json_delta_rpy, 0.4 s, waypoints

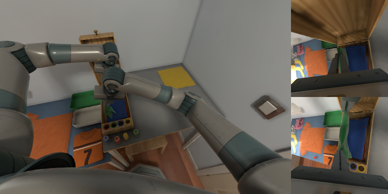R 429 295 164, 7 44 -89, 40 -84 -38, 3. L 600 376 163, 8 44 -89, 40 -84 -38, 9. Base. Head 10 52. Camera 131 16 676, 60 10 -79, 17 -98 0

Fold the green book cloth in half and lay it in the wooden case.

{"right": {"position": {"x": -1.9, "y": 3.3, "z": -8.5}, "rotation": {"roll": 0.7, "pitch": 0.7, "yaw": 0.0}, "grip": 0.03}, "left": {"position": {"x": -1.6, "y": 3.5, "z": -8.4}, "rotation": {"roll": 0.7, "pitch": 0.2, "yaw": 0.0}, "grip": 0.04}, "base": {"forward": -0.1, "left": 0.0, "turn_left": 0.0}, "head": {"pan": -0.1, "tilt": 0.0}}
